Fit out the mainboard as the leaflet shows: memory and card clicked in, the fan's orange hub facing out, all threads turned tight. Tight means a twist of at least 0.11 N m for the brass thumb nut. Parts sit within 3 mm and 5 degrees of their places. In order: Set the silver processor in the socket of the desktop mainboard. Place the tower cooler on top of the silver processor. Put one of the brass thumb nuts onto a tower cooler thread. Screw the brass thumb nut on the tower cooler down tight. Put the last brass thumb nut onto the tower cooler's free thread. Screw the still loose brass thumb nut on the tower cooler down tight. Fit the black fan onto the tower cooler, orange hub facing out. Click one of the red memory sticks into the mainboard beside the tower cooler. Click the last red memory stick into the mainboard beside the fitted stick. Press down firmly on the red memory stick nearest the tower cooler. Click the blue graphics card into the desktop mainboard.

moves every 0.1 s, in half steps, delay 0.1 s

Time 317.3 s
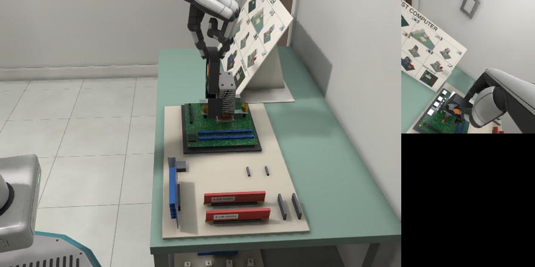C535 R505603482500600501600500507008t523546676i523586678m509564589r486561579l469559572e379547432

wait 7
R498498498
hold
hold
R499504496
R501510496500502498500
R501512496
R498512498
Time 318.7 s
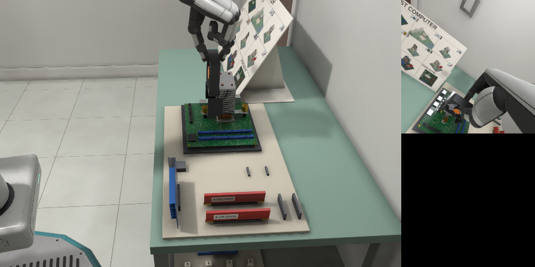C535 R506605482500600501600500506008t523546676i523586678m509564589r486561579l469559572e379547432

R498512498
R498510500
hold
R498500498
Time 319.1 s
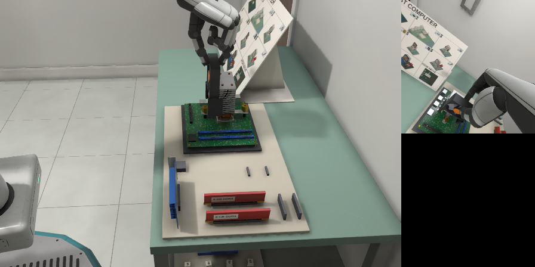C535 R506607482500600501600499506008t523546676i523586678m509564589r486561579l469559572e379547432

R498498498
hold
R498500500
R498514498
R498528498
